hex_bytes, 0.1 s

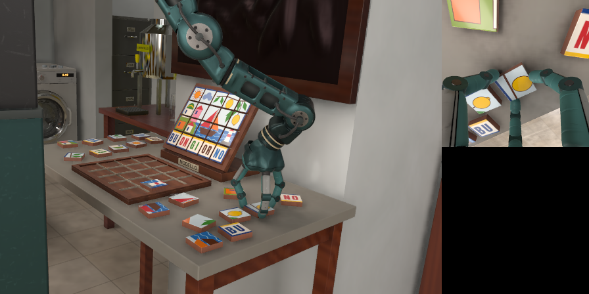R 115 378 960, 0 100 0, 91 0 -41, 55, tips 0 -38 152, 29 17 151, -32 19 152. Base. Camera 1195, 2 24 97, 100 -6 0

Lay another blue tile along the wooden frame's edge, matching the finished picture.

8008007FB800800800BB18008008008008008008107F77FA800800800
